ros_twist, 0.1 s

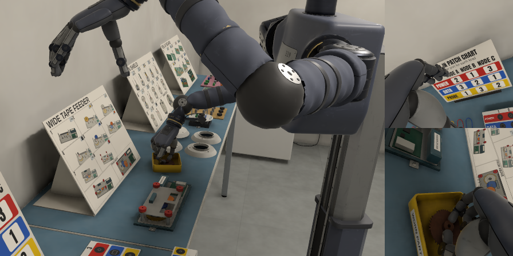R 370 -402 11, 0 0 -100, 66 75 0, 5, tips 18 33 106, 18 61 108, 6 45 63, -10 42 57, -22 42 51. L 560 254 503, 0 0 -100, -100 0 0, 96, tips 15 12 123, 21 -106 124, 4 -106 125, -13 -107 122, -28 -104 102. Base. Camera 475 1068 699, -12 -93 -35, -99 10 7

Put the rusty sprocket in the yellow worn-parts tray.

right_twist: {linear: {x: 0.002, y: 0.000, z: -0.023}, angular: {x: 0.00, y: 0.00, z: 0.00}}
right_gripper: {position: 0.000}
right_thumb: {thumb_x: 0.000, thumb_y: 0.000, thumb_z: 0.000}
right_index: {index_x: 0.000, index_y: 0.000, index_z: 0.000}
right_middle: {middle_x: 0.000, middle_y: 0.000, middle_z: 0.000}
right_ring: {ring_x: 0.000, ring_y: 0.000, ring_z: 0.000}
right_little: {little_x: 0.000, little_y: 0.000, little_z: 0.000}
left_twist: {linear: {x: 0.000, y: 0.000, z: 0.000}, angular: {x: 0.00, y: 0.00, z: 0.00}}
left_gripper: {position: 0.096}
left_thumb: {thumb_x: 0.000, thumb_y: 0.000, thumb_z: 0.000}
left_index: {index_x: 0.000, index_y: 0.000, index_z: 0.000}
left_middle: {middle_x: 0.000, middle_y: 0.000, middle_z: 0.000}
left_ring: {ring_x: 0.000, ring_y: 0.000, ring_z: 0.000}
left_little: {little_x: 0.000, little_y: 0.000, little_z: 0.000}
cmd_vel: {linear: {x: 0.000, y: 0.000}, angular: {z: 0.00}}
